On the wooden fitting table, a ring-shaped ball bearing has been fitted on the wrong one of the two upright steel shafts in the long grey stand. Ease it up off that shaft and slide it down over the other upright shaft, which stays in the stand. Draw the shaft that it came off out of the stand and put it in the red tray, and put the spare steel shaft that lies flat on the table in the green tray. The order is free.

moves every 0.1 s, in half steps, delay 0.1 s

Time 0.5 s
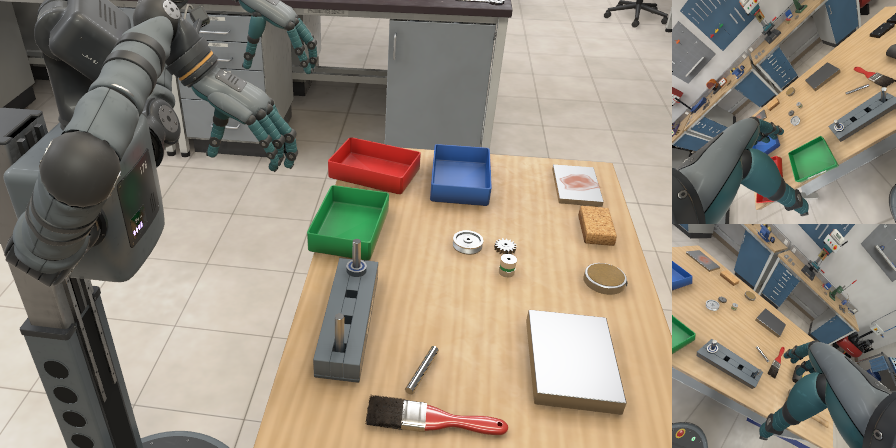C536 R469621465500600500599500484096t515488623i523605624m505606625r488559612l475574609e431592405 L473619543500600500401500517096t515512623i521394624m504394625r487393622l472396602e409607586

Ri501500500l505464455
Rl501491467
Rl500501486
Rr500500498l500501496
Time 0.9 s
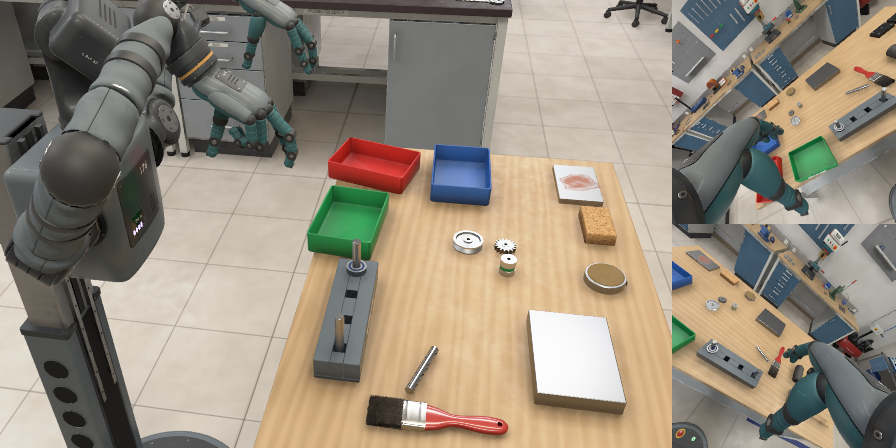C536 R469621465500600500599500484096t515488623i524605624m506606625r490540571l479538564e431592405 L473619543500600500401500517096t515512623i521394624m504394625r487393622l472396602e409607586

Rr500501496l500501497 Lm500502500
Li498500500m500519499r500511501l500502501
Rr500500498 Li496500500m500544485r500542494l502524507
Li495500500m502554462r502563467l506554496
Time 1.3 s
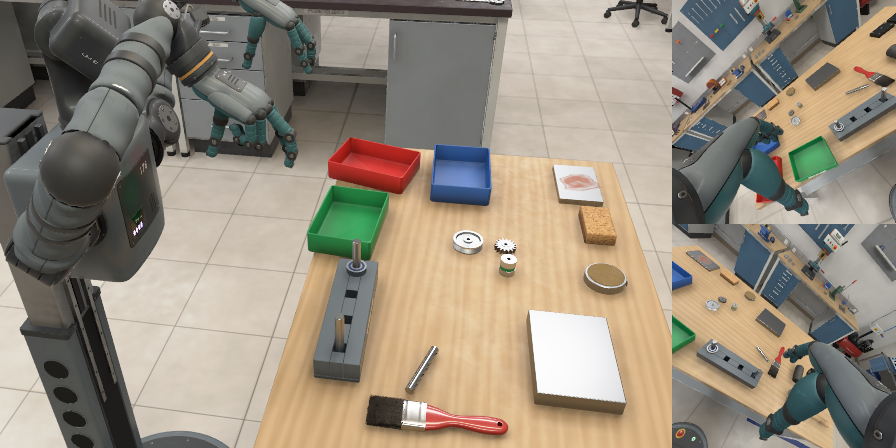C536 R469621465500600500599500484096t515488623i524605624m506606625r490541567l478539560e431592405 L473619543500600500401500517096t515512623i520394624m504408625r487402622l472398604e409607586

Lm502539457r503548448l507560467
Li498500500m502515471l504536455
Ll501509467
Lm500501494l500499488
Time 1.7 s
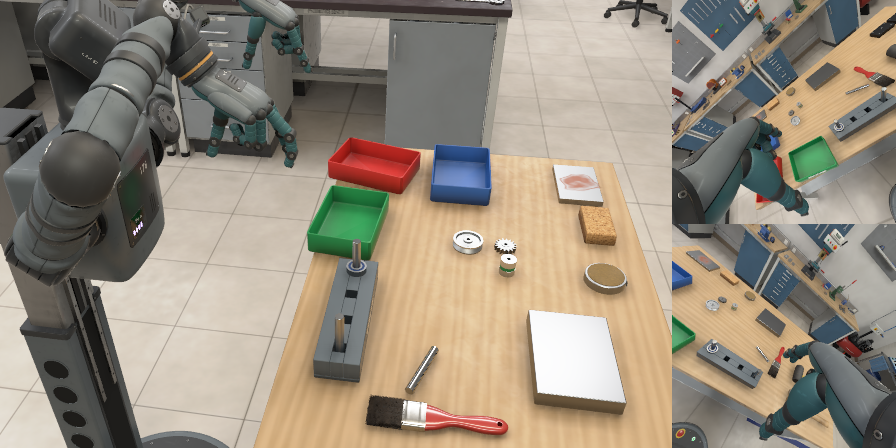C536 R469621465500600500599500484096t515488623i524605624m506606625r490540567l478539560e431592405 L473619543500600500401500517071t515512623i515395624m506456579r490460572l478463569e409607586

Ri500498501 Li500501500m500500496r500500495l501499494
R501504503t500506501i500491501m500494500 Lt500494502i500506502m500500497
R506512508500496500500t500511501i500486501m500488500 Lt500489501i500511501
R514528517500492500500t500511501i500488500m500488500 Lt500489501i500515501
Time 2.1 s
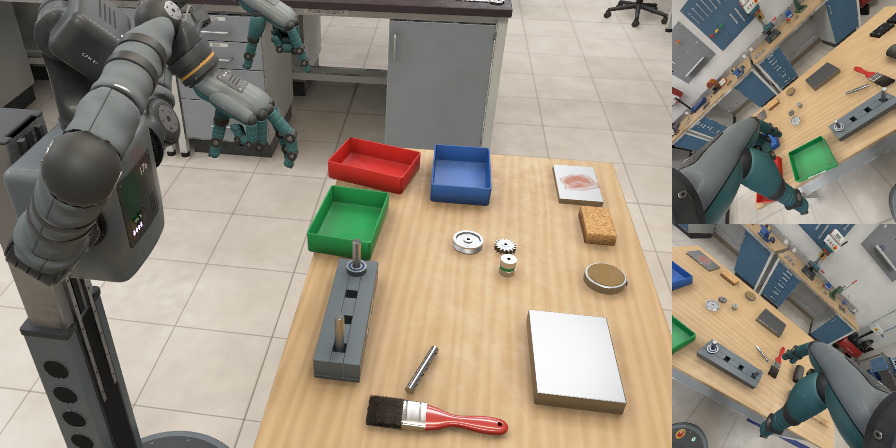C536 R470621465500600500599500484094t515492624i524598626m506602625r490540567l478539560e431592405 L473618543500600500401500517066t515509624i515399625m506456575r490460566l479461560e409607586

R525544527501490498500t500512500i500490500m500488500 Lt500489500i500511500
R537560537501486498500t500512500i500489500m500488500 Lt500489500i500510500
R545574543500482500500t500512500i500490500m500488500 Lt500489500i500511500
R550582549500480500500t500506500i500499500m500497500r500500499 Lt500489500i500511500
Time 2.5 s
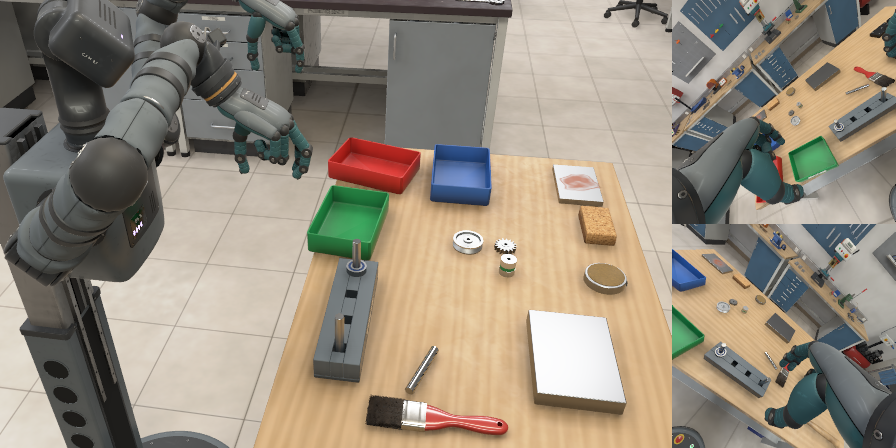C536 R477633472500600500600500493062t515507624i524583626m506586625r490540567l478539560e437596408 L473619543500600500401500517042t515494625i515416626m506456575r490460566l479461559e409607586

R549582551501480498500t501522497i499491499m500491498r500500497l501500498 Lt500490500i500506500
R549582551503480499500t500503500i500498500m500497500r500500499l501500500 Lt500491500i500505500
R551582551503480499500t501511499i500492499m500492499l501500500e544540533 Lt500497499i500508499m500500499
R551582551501480498500t499493501i501503500m500501501r500500501l500500501 Lt501482496i502524494m500500497r500499498l500499498
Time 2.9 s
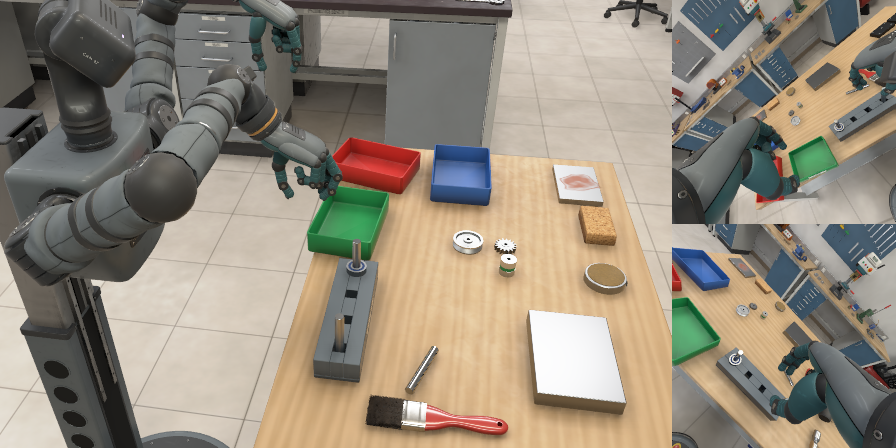C536 R489651484499600500600501509042t515520624i523577625m506578625r490540565l479539559e449604414 L473619543500600500401500517025t515481625i515425626m506456574r490460566l479461559e409607586

R551582551501480498500i500503500r500500501 Lt500500499i500502500m500500501r500499500l500499500
R551582551503480499500 Lt499502501i499492502m500500501r500500501l500500501
R550582549501480498500t500497500i500501500 Lt499507502
R546574546501482498500 Li499495500
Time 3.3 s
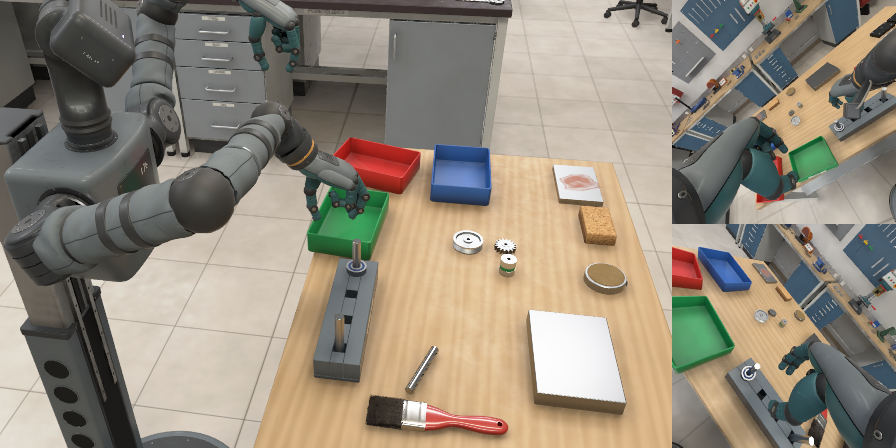C536 R500670496499600500597501524048t515516624i523579625m506579625r490540566l479539559e458614423 L473619543500600500401500517021t515479624i515429626m506456574r490460566l479461559e409607586

R540562540501484498500
R529546528503488497500
R518528516503492497500
R509512505 L497498497
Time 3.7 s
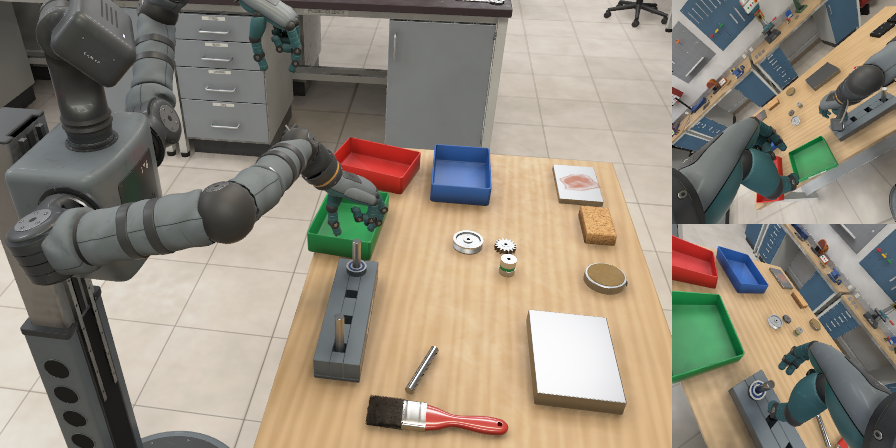C536 R509683504500600500594500535049t515515624i524579625m506579625r490540566l479539559e463624431 L474619543500600500401500517023t515480625i515427625m506456574r490460566l479461560e409607586

R502504501
hold
R497498497500500500500
R497498497
hold
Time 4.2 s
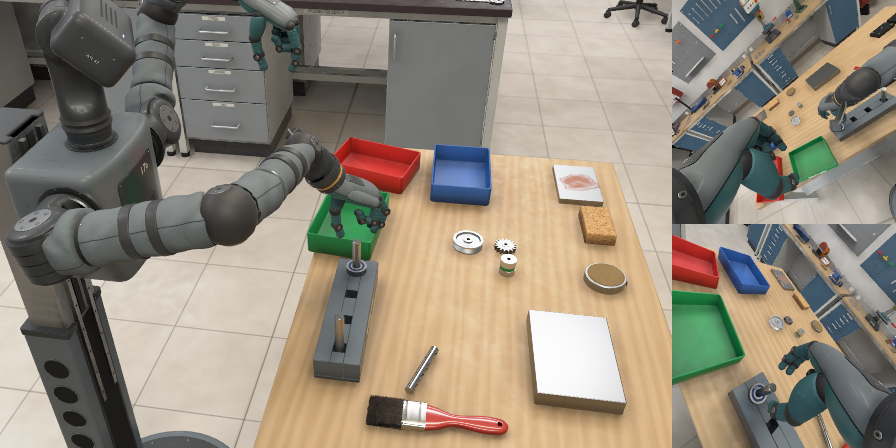C536 R509684504500600500593500536049t515515624i524579625m506579625r490540566l479539559e463626431 L474618543500600500401500517023t515480625i515426625m506456574r490460566l479461560e409607586

hold
hold
R495498496 L495498496
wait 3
R498508499
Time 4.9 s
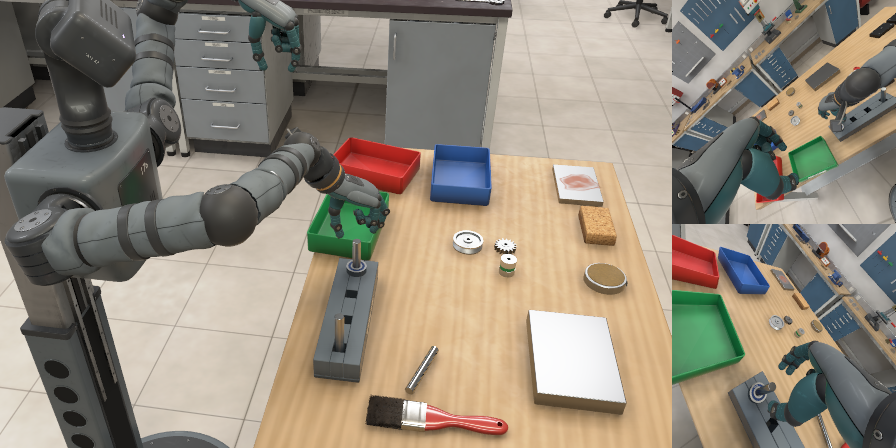C536 R509683504500600500594500535049t515515624i524579625m506579625r490540566l479539559e463626431 L473618543500600500401500517023t515480625i515426625m506456574r490460566l479461560e409607585

R500520500
R502538501 L497500497
R503554499e508540507
R499562497e510554507
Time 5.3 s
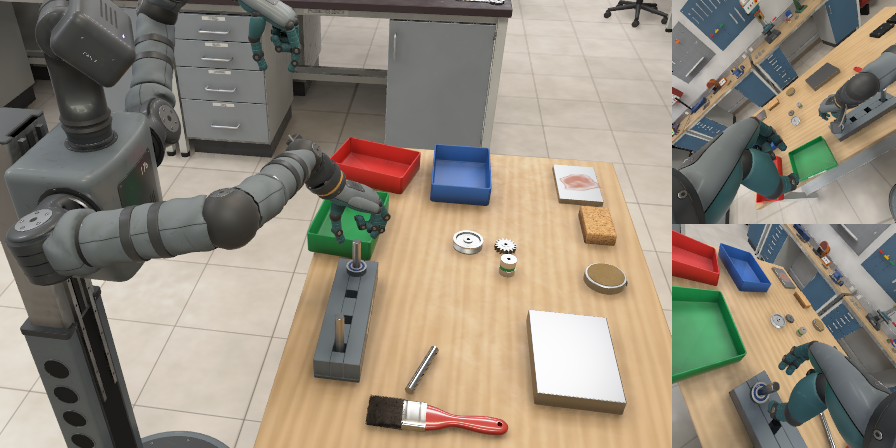C536 R510688504500600500593500536049t515515624i524579625m506579625r490540566l479539559e464628432 L473618543500600500401500517023t515480625i515426625m506456574r490460566l479461560e409607585

R496564499e508562502
R496554499e505556504
R499542497e503540503
R499528497e501530504
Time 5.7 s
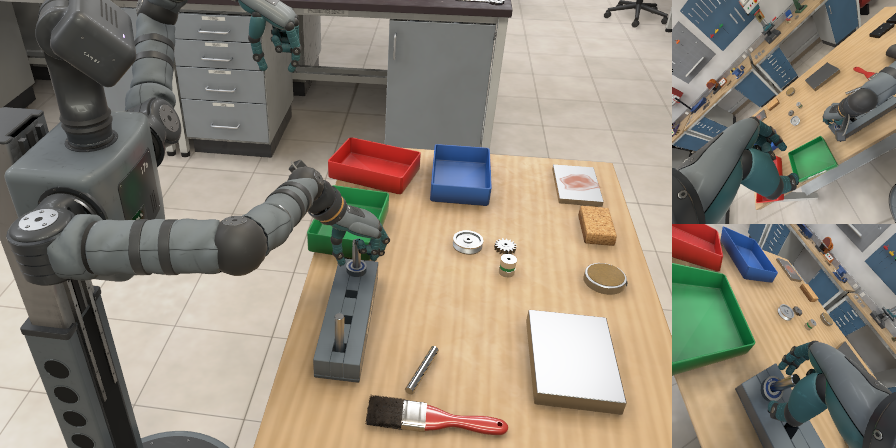C536 R510702504500600500593500536049t515515624i524579625m506579625r490540566l479539559e465640432 L473618543500600500401500517023t515480625i515426625m506456574r490460566l479461560e409607585

R496516499e501524504
Re501512504
R499500497
hold
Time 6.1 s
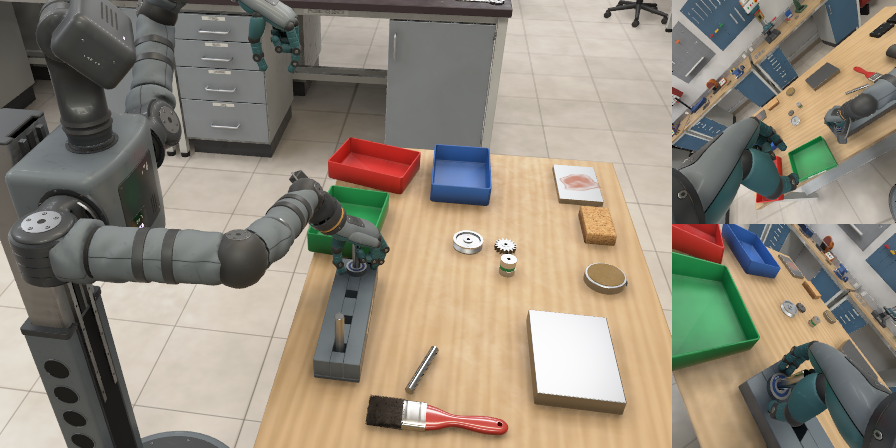C536 R510706504500600500594500535049t515515624i524579625m506579625r490540566l479539559e465645432 L473618543500600500401500517023t515480625i515426625m506456574r490460566l479461560e409607585

hold
Rt500502500i500498500m500498500
Rt500504500
Rt501509499i500496500m500496499r500501498l500500498
Rt501513498i499494499m500494498r500500497
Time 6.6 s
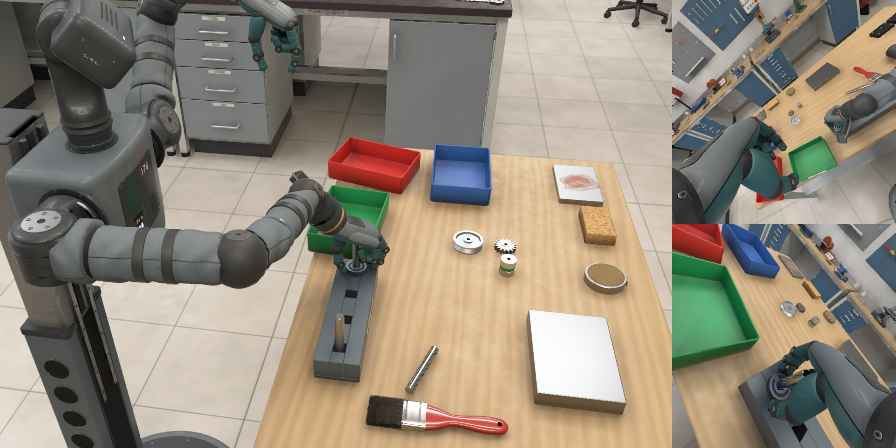C536 R510706504500600500593500535045t515518624i524577625m506577625r490540566l479539559e465645432 L473618543500600500401500517023t515480625i515426625m506456574r490460566l479461560e409607585

Rt500499500i500498500m500498500r500500501l500500501
Ri500501500m500497501
Rt500501500i500499500m500500501r500500501l500500501
Rt500508499i500496499m500498499r500500498l500500498
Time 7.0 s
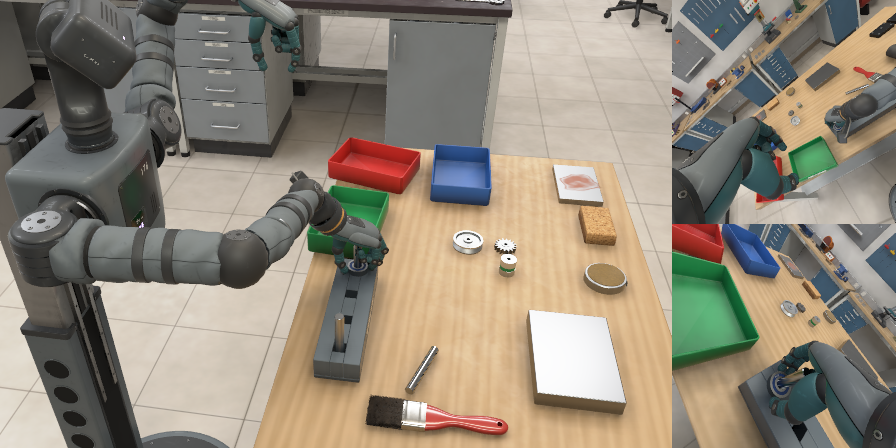C536 R510706504500600500593500535039t515519624i523575625m506573625r490540566l479539560e465645432 L473618543500600500401500517023t515480625i515426625m506456574r490460566l479461560e409607585

Rt501514498i500494499m500496498r500500497l501500497
Rm500496499r500500497
Ri499494499m500495499r500500497l501501497
Ri499493499r500500497
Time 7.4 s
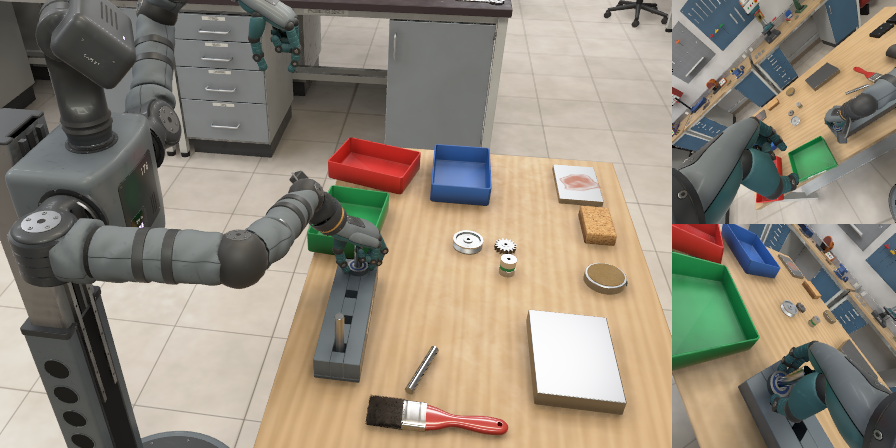C536 R510706504500600500593500535034t515524624i524573625m506572625r490540563l479539557e465645432 L473618543500600500401500517023t515480625i515426625m506456574r490460566l479461560e409607585

Rt501511498r500500497l500500498
Rr500500497l500500498
hold
Rr500501498l500501498
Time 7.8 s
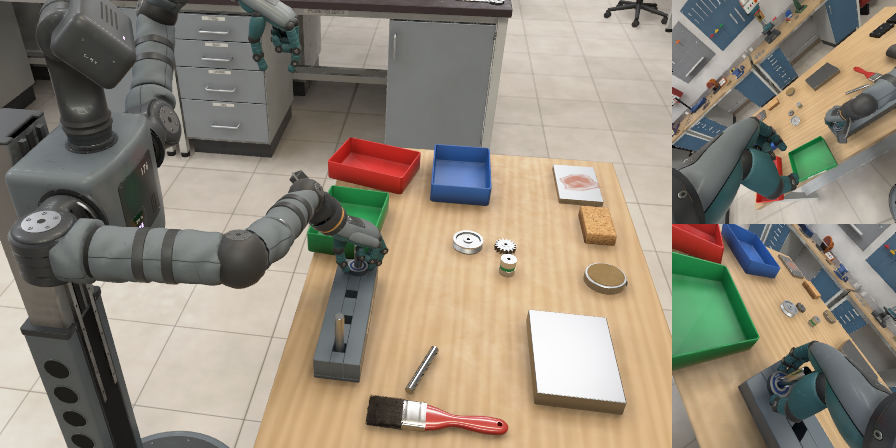C536 R510706504500600500593500535034t515524624i524573625m506572625r491540559l479540553e465645432 L473618543500600500401500517023t515480625i515426625m506456574r490460566l479461560e409607585

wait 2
Rr499501499l500501499
R496498499
R495492496
R495484496r500501499
R495470496
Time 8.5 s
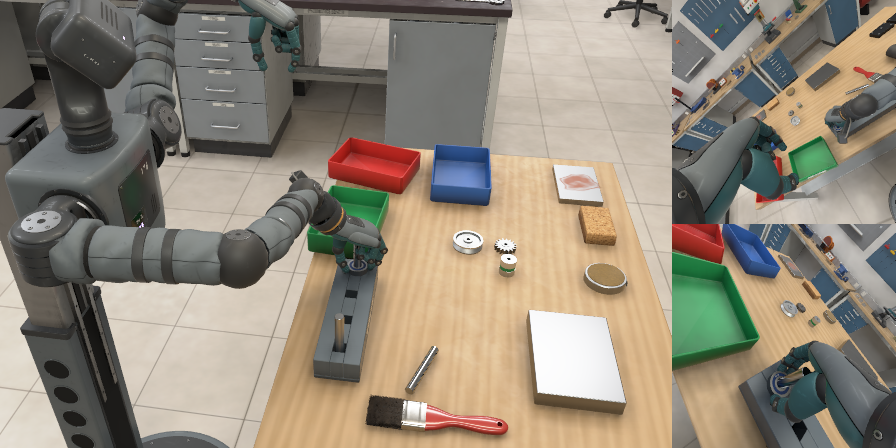C536 R510706504500600500593500536034t515524624i524573625m506572625r490542557l478542551e465644431 L473618543500600500401500517023t515480625i515426625m506456574r490460566l479461560e409607585

R495458496498500499500
R496450499
R498448499
R498450499
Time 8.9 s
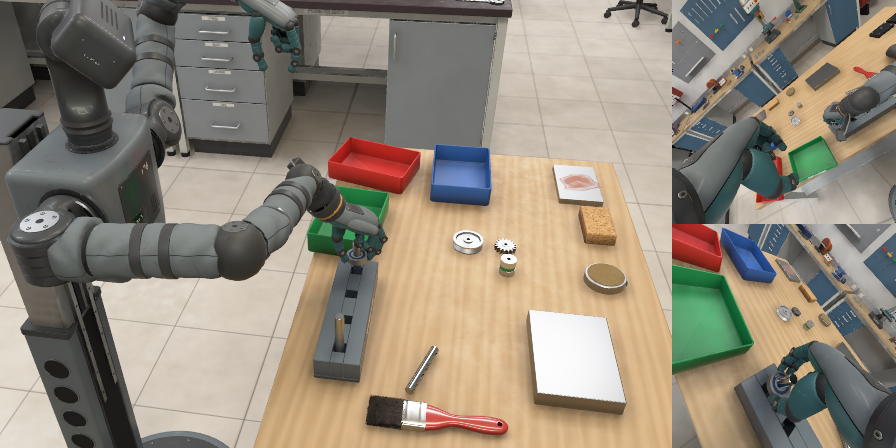C536 R509696504500600499594500535034t515524624i524573625m506572625r490542556l478542551e465638431 L473618543500600500401500517023t515480625i515426625m506456574r490460566l479461560e409607585

R496450499
R497444497
R497442489498500499500
R491458455490500497500
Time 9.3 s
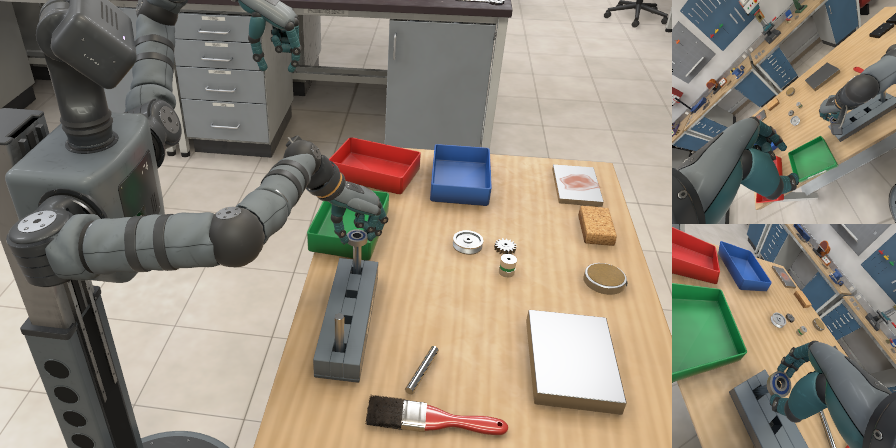C536 R509684504500600499593500536034t515524624i524573625m506572625r490542556l478542551e464632430 L473618543500600500401500517023t515480625i515426625m506456574r490460566l479461560e409607585

R484476417481500494500
R479492393478500491500
R478500382474500490500
R479502380472500489500
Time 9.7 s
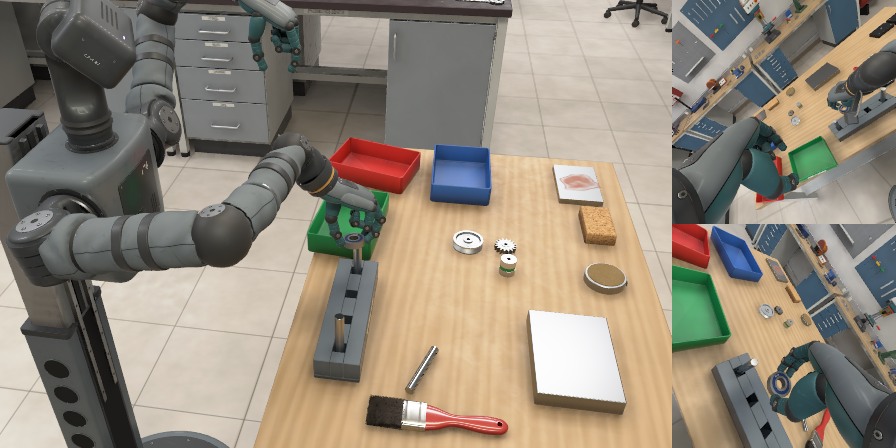C536 R507680488505599488594500535034t515524624i524573625m506572625r490542556l478542551e461627420 L473618543500600500401500517023t515480625i515426625m506456574r490460566l479461560e409607585

R477504384473500492500
R478504395475500492500
R484504411479500493500
R488502438485502495500
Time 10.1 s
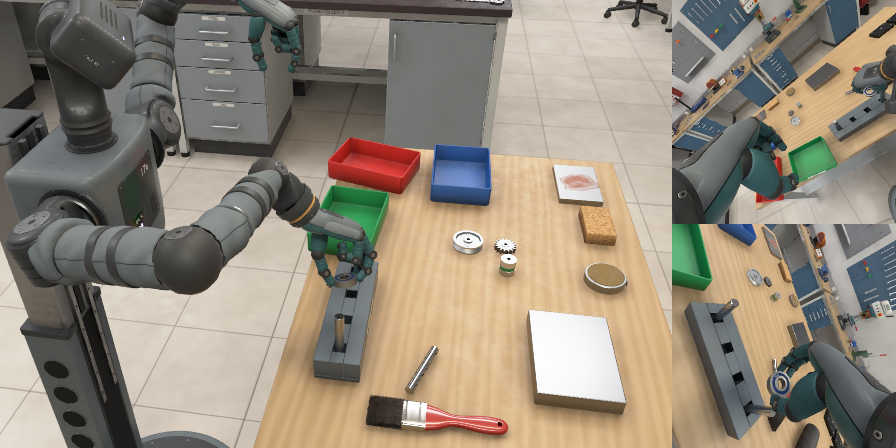C536 R502680462512594469593500536034t515524624i524573625m506572625r490542556l478542551e454624404 L473618543500600500401500517023t515480625i515426625m506456574r490460566l479461560e409607585

R491502462490502497500
R495500482
hold
hold
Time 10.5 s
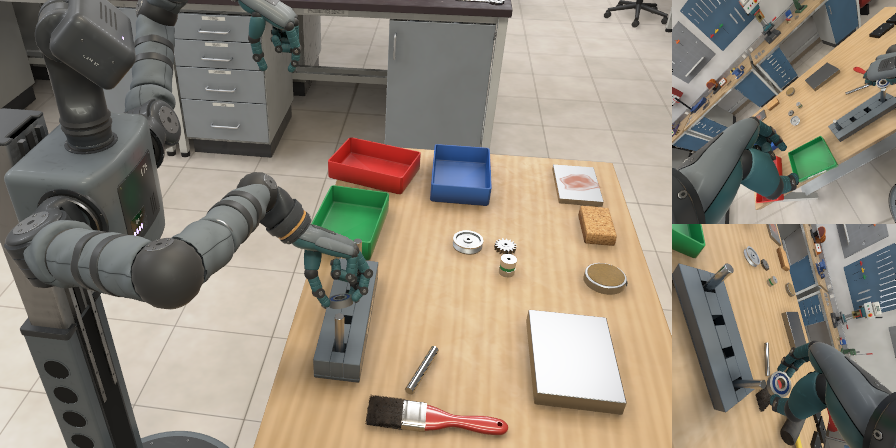C536 R501681453514591462594500535034t515524624i524573625m506572625r490542556l478542551e451624399 L473618543500600500401500517023t515480625i515426625m506456574r490460566l479461560e409607585

R496504501
R493512502504500501500
R492520504
R492522506
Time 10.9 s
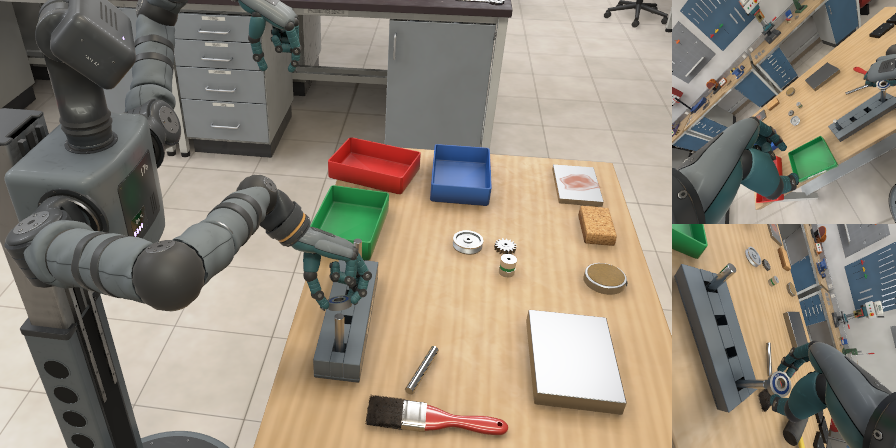C536 R500683453513592463594500535034t515524624i524573625m506572625r490542556l478542551e451624399 L473618543500600500401500517023t515480625i515426625m506456574r490460566l479461560e409607585

R494520505
R497516501
R499510497
R497506497
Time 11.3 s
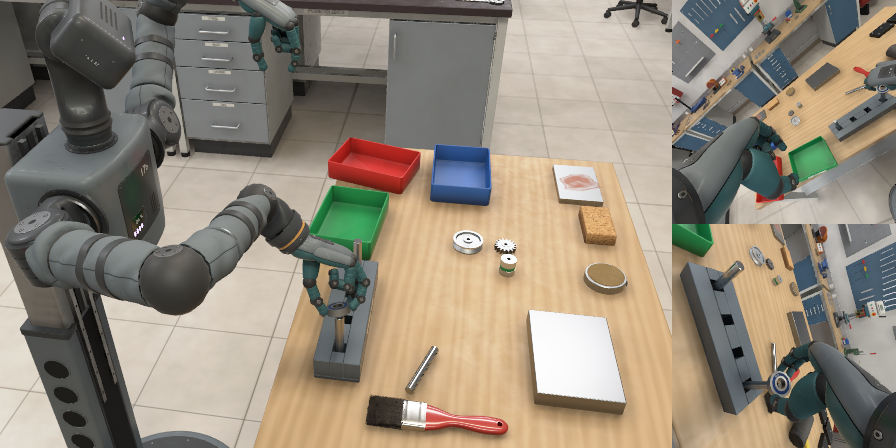C536 R500687454513592463594500535034t515524624i524573625m506572625r490542556l478542551e452627400 L473618543500600500401500517023t515480625i515426625m506456574r490460566l479461560e409607585

R497502495
R500500494
R500498492504500501500
R501498490510500503500
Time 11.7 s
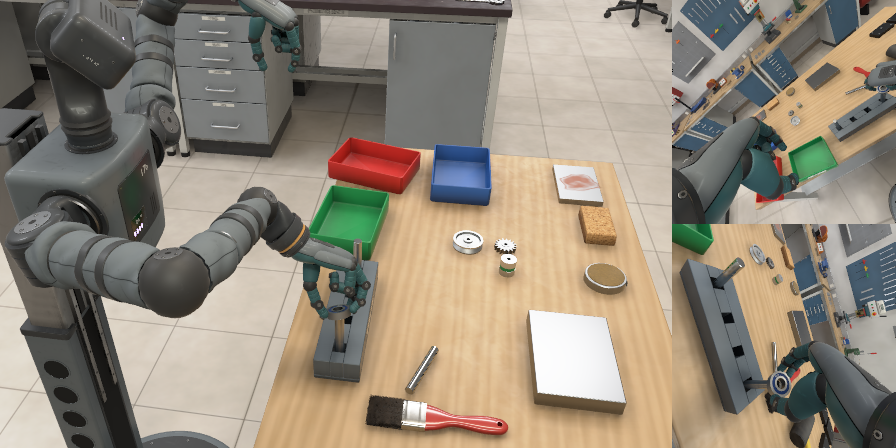C536 R500688453513592463594500535034t515524624i524573625m506572625r490542556l478542551e452627399 L473618543500600500401500517023t515480625i515426625m506456574r490460566l479461560e409607585

R501500490519500508500
R499500489528500511500
R501500490534500513500
R501500490534500513500
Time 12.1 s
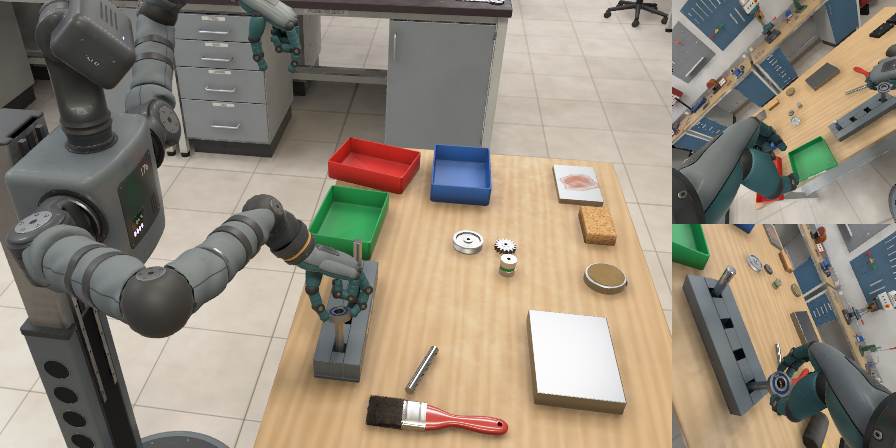C536 R501688452507598479594501535034t515524624i524573625m506572625r490542556l478542551e448630393 L473618543500600500401500517023t515480625i515426625m506456574r490460566l479461560e409607585

R500500492529500509500
R500502494523500507500
R499502496515500505500
R499504497508500502500
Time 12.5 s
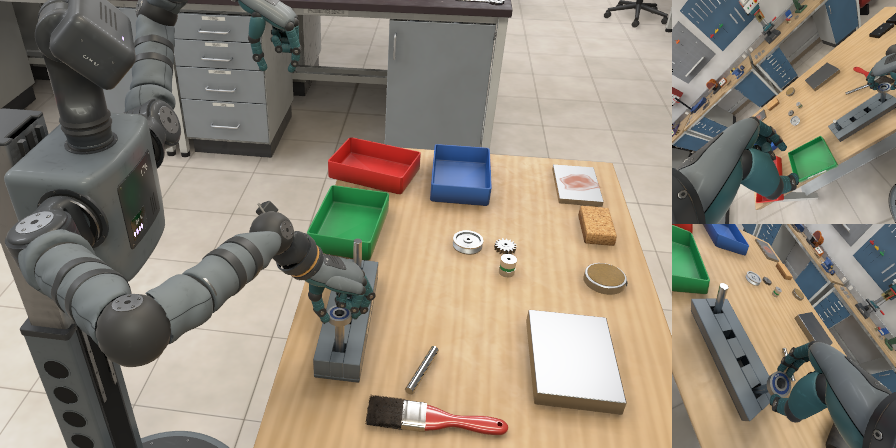C536 R501689451500600500594500535034t515524624i524573625m506572625r490542556l478542551e442634386 L473618543500600500401500517023t515480625i515426625m506456574r490460566l479461560e409607585

hold
hold
R496498499500500500500
hold
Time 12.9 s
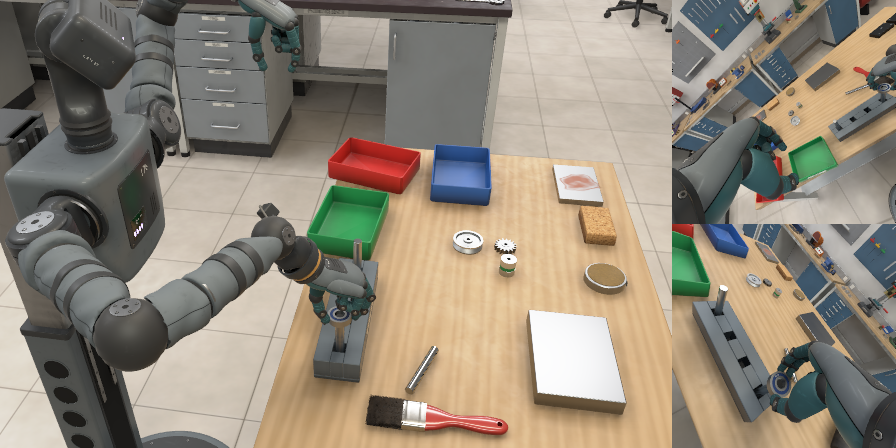C536 R501689452499600501594500535034t515524624i524573625m506572625r490542556l478542551e441635386 L473618543500600500401500517023t515480625i515426625m506456574r490460566l479461560e409607585

hold
R498508499
R497518501
R496532501
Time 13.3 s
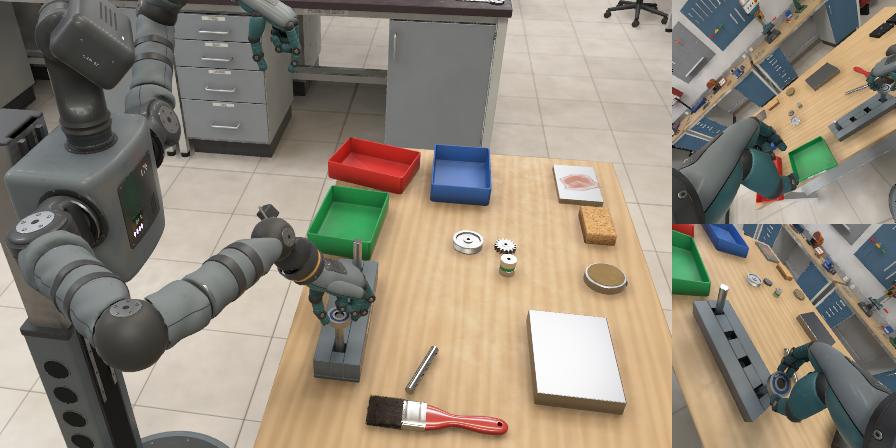C536 R501691452499600501594500535034t515524624i524573625m506572625r490542556l478542551e442636386 L473618543500600500401500517023t515480625i515426625m506456574r490460566l479461560e409607585

R496540501
R496544499
R498544499
R498540499
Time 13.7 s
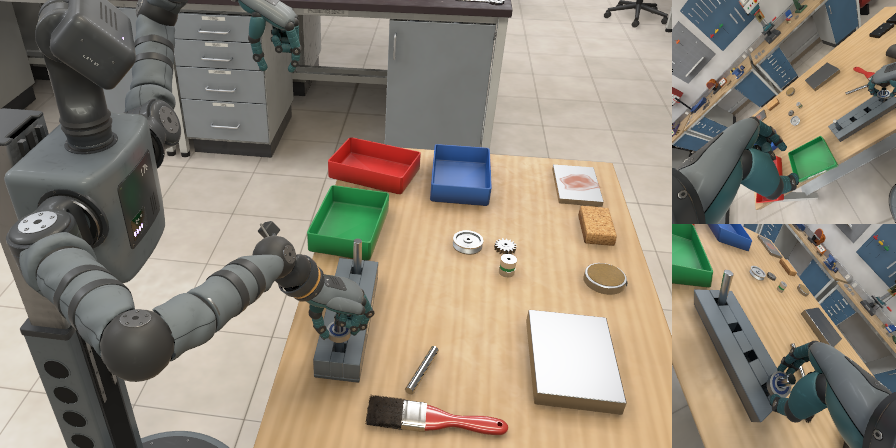C536 R501701452499600501594500535034t515524624i524573625m506572625r490542556l478542551e443641386 L473618543500600500401500517023t515480625i515426625m506456574r490460566l479461560e409607585

R498532499
R496520499
R496512499t501509498i499495500m500497500
Rt500503500i500498500m500499500
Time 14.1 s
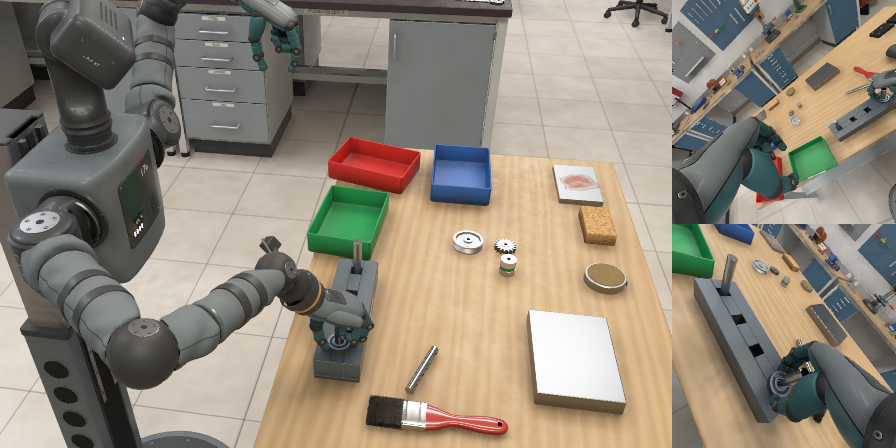C536 R501706452499600501594500535034t515524624i524573625m506572625r490542556l478542551e443643386 L473618543500600500401500517023t515480625i515426625m506456574r490460566l479461560e409607585

Rt500499500i500500499m500500499
Rt500499500i500501500m500501500
Rt500498500i500502500m500502500
Rt500498500i500503500m500503500
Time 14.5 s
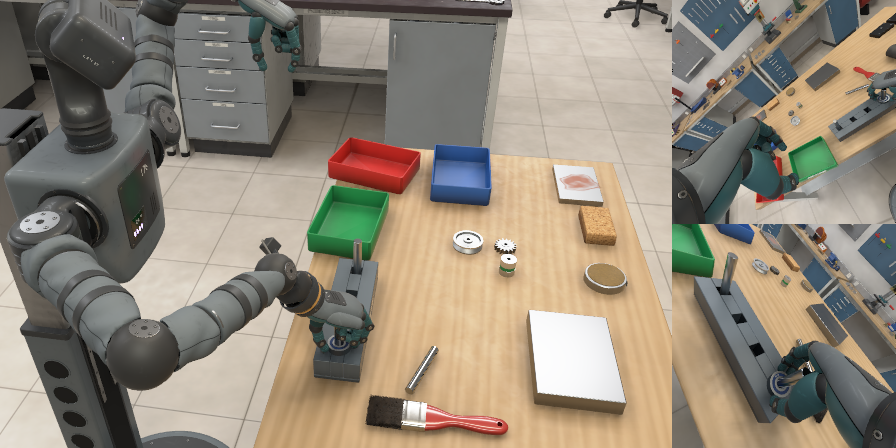C536 R501706452499600501594500535038t515522624i524575625m506574625r490542556l478542551e443644386 L473618543500600500401500517023t515480625i515426625m506456574r490460566l479461560e409607585

Rt500494500i500505500m500505500r500499501l500499501
Rt500494500r500499504l500498504
Ri500501500l500499503
Rr500499507l501499505
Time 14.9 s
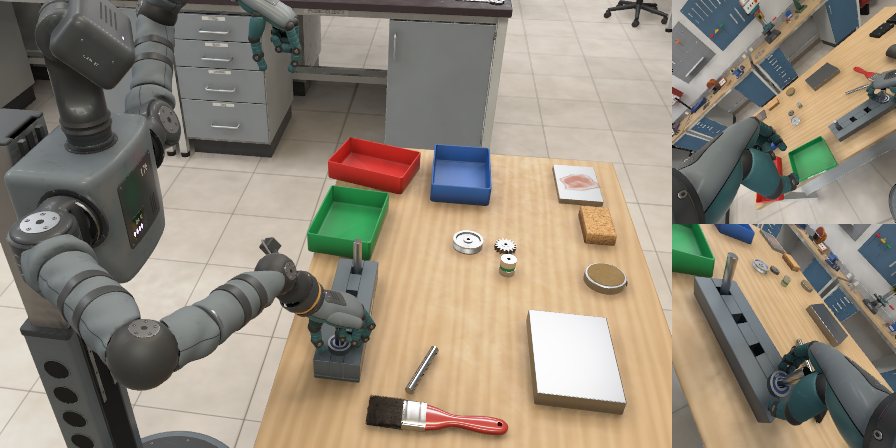C536 R501706452499600501594500535047t515516624i524579625m506578625r490541559l478540554e443644386 L473618543500600500401500517023t515480625i515426625m506456574r490460566l479461560e409607585

Rt500499500r500499505l501499504
Rr500499504l501499504
Rr500500502l500500502
hold
hold
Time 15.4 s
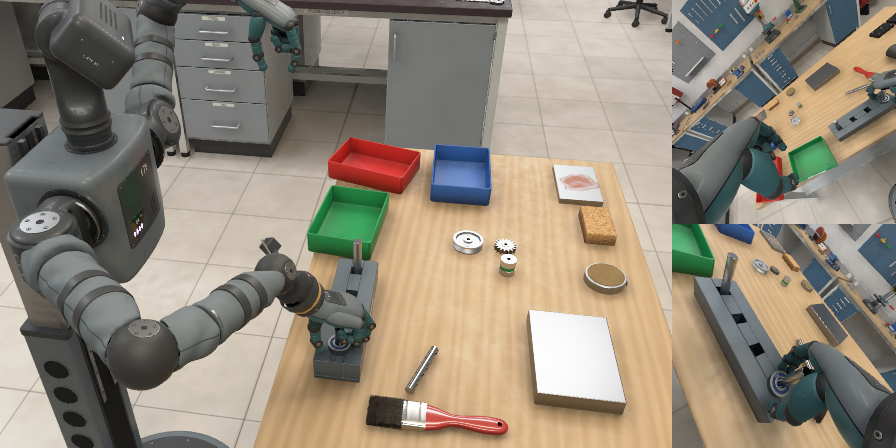C536 R501706452499600501594500535048t515515624i524578625m506579625r490540566l479539559e443644386 L473618543500600500401500517023t515480625i515426625m506456574r490460566l479461560e409607585

R498488499502502501500 L502508494496500501500
R498474499 L509520490491500501500
R499450497 L523542486482500503500
R499428497 L536562480474500502500
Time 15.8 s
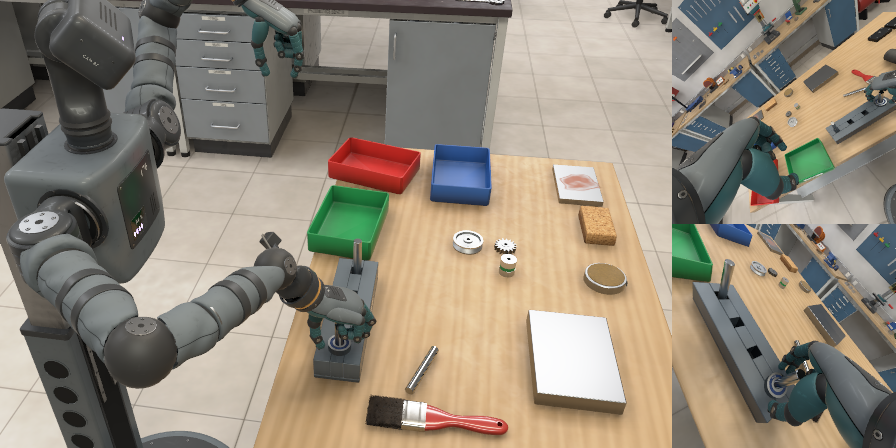C536 R500702452499600502594500534048t515515624i524578625m506579625r490540566l479539559e443642386 L475622541499600495401500517023t515480625i515426625m506456574r490460566l479461560e410609586

R498406493 L546578474467500504500
R495396482500504500500e480446490 L551588472463500505500
R491424455500510500500 L546582473465500504500
R487458429500514500500 L540572473470500503500
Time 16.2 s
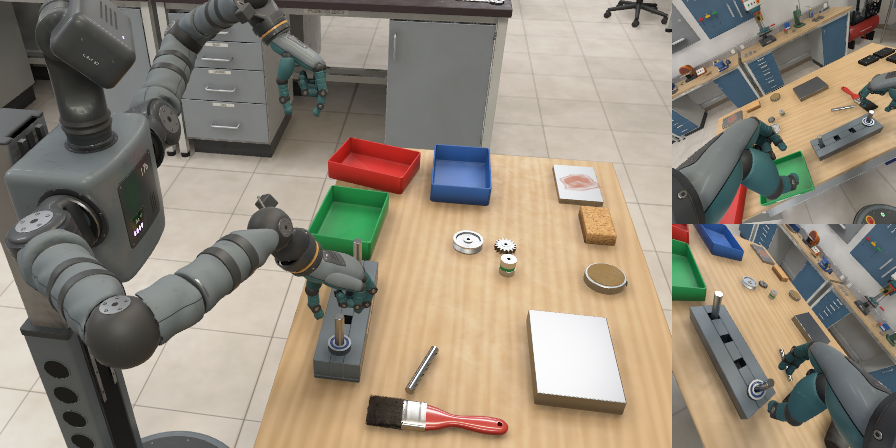C536 R500681447500600502595500531048t515515624i524578625m506579625r490540566l479539559e438631383 L487641534494594467401500517023t515480625i515426625m506456574r490460566l479461560e422629594

R483474413500516500500 L541572471472500504500e562628496
R482474398498520499500 L547584469467500504500e555640484
R481474392497520501500 L551596470462498507500
R481476400497520501500 L554598469460498506500
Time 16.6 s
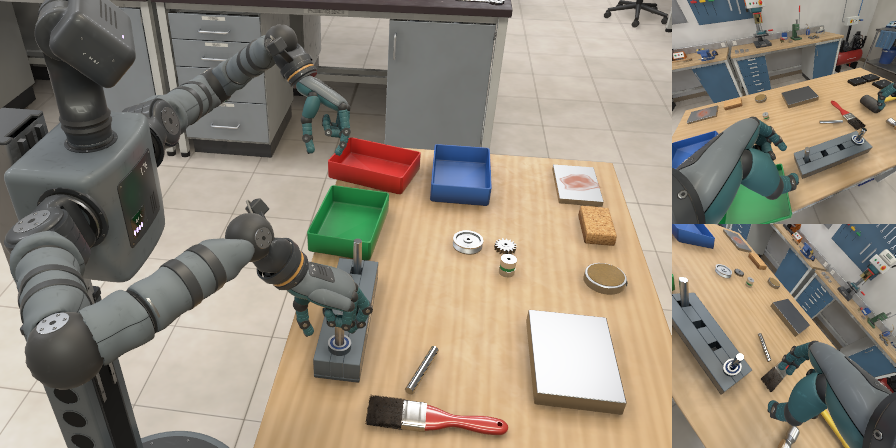C536 R497676429500600501598500519048t515515624i524578625m506579625r490540566l479539559e427631376 L496657527491584447401500517023t515480625i515426625m506456574r490460566l479461560e432651592

R485478420498516499500 L554598467461500505500
R489486446500510500500 L552600466461500505500
R493492469499506502500 L546598466467498504500
R496496486 L530586465479498502500
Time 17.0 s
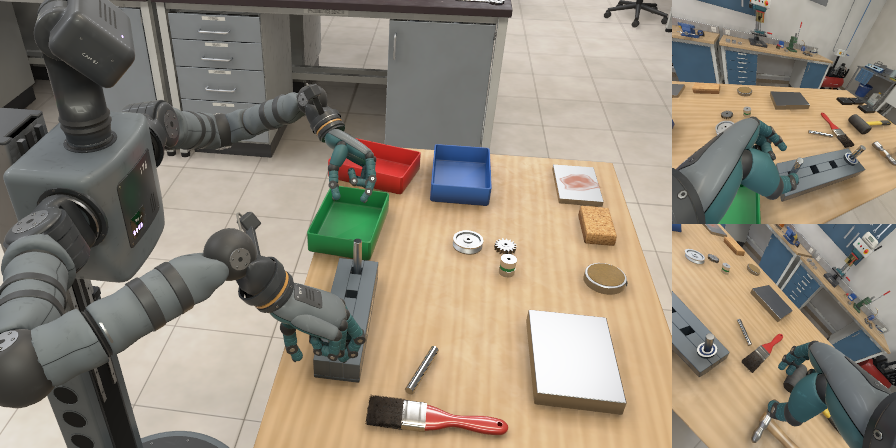C536 R494672413500600501600500509048t515515624i524578625m506579625r490540566l479539559e416633372 L508678519487564424401499517023t515480625i515426625m506456574r490460566l479461560e434674584

L513570466487500500500
L501548475
L496526486
R498500499
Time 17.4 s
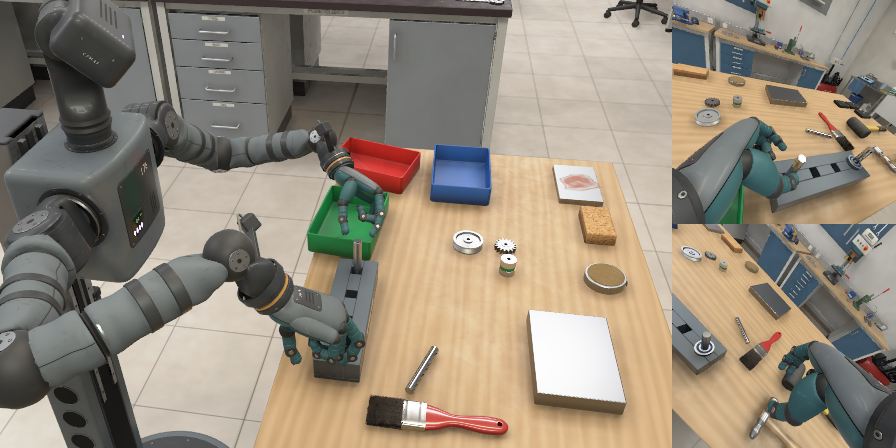C536 R494671412499600501600500508048t515515624i524578625m506579625r490540566l479539559e415633372 L511691512486557419401500517023t515480625i515426625m506456574r490460566l479461560e433685577

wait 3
L498500499
hold
R497500503
hold
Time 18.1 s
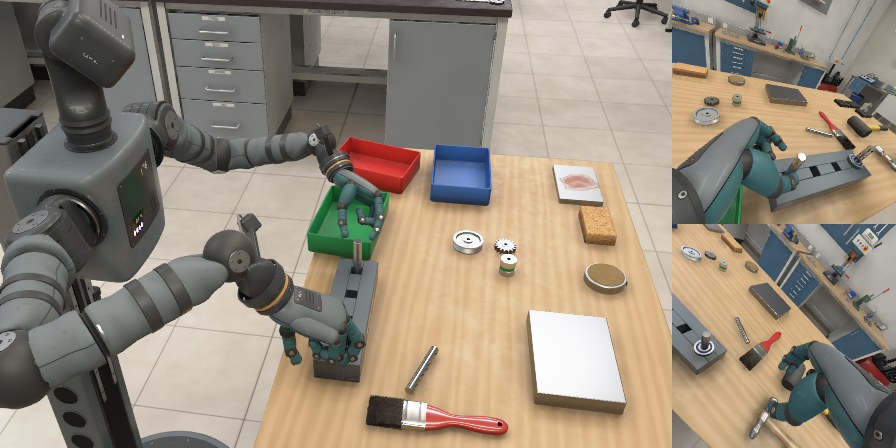C536 R494672412499600501600500508048t515515624i524578625m506579625r490540566l479539559e415633372 L511692512486558419401500517023t515480625i515426625m506456574r490460566l479461560e433685576

hold
L499506497
L499516491
L498528485
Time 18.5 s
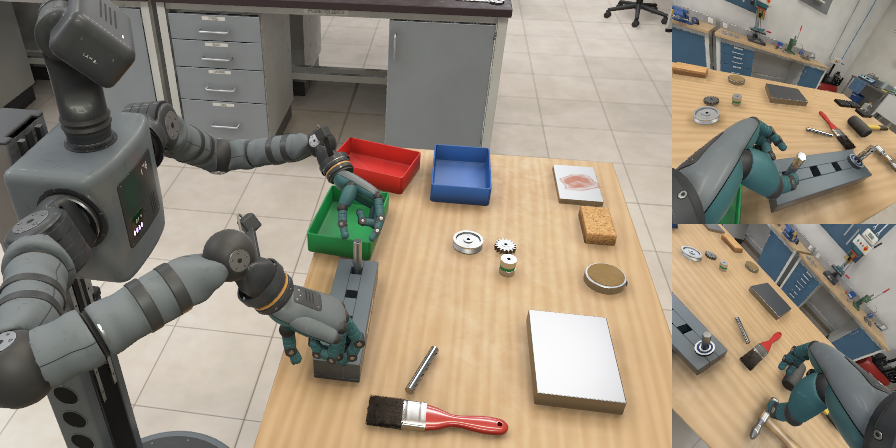C536 R494672413499600501600500508048t515515624i524578625m506579625r490540566l479539559e415633372 L511693511486558419401500517023t515480625i515426625m506456574r490460566l479461560e433685576

L498536480500498500500
L498534479
L498530479t500495500i500502500
L498522485t500494500i500504500
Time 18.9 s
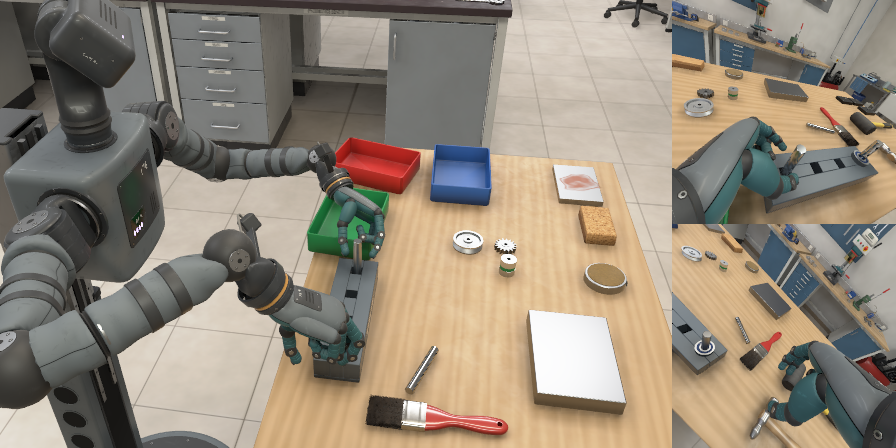C536 R494672412499600501600501508048t515515624i524578625m506579625r490540566l479539559e415633372 L511701506487557419401500516022t515479625i515427625m506456574r490460566l479461560e432689572

L497514491i500504500
L497506495i500505500
Lt500496499r500500499
Lt500499500i500501500
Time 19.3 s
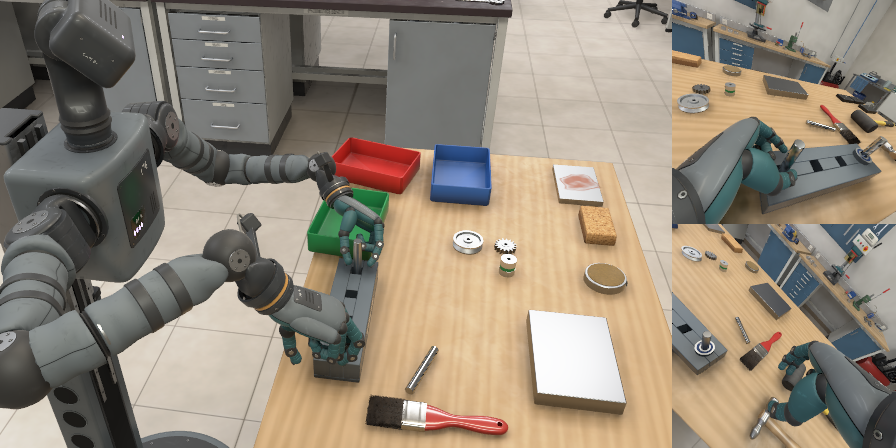C536 R494672412499600501600500508048t515515624i524578625m506579625r490540566l479539559e415633372 L511703505487557419401500516013t515473624i515432625m506457574r490460566l479461560e432690571

Lt500496499i500503499
Lt501491498i501509498m500500498r500499498l500500498
Lt500497500i500504500m500500501r500500501l501500500
Lt500501501m500500501r500500501l500500501
Lt500505501i500501501l500500501
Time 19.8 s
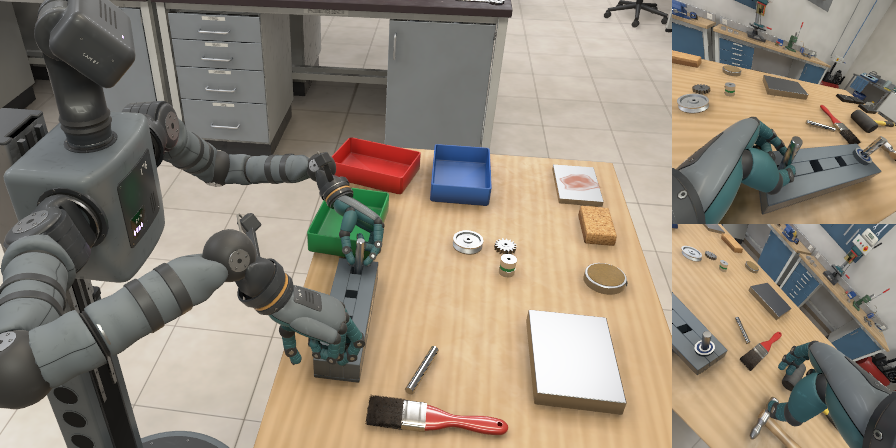C536 R494672412499600501600500508048t515515624i524578625m506579625r490540566l479539559e415633372 L511703505487557419401500516005t515468623i516438624m506457573r490460565l479461559e432690571

Li500503500
Lt500502500i500504500
Li500504500
Li500504500
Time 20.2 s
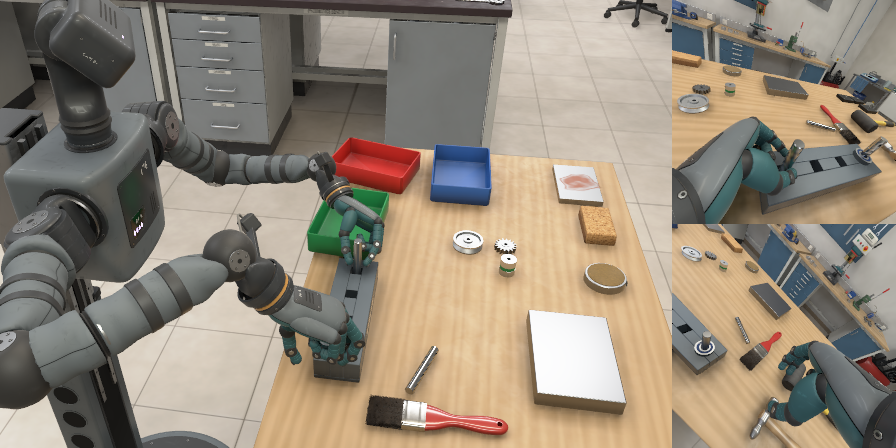C536 R494672412499600501600500508048t515515624i524578625m506579625r490540566l479539559e415633372 L511703505487558419401500516010t515473624i516439625m506457574r490460566l479461560e432690571

Li501504500
Li501504500
Li500504500
Li500505500
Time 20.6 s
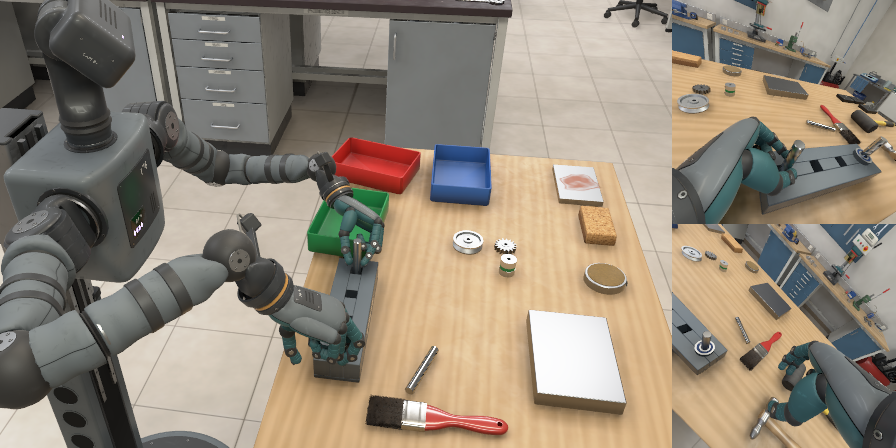C536 R494672412499600501600500508048t515515624i524578625m506579625r490540566l479539559e415633372 L511703505487558419401500516007t515473624i516444625m506457574r490460566l479461560e432690571

Lt500495499i500503499
Lt501488497i502508496m500500498r500500498l500500498
Lt501482496i502513494m500500497r500500497
Li502514494m500500497l501500497
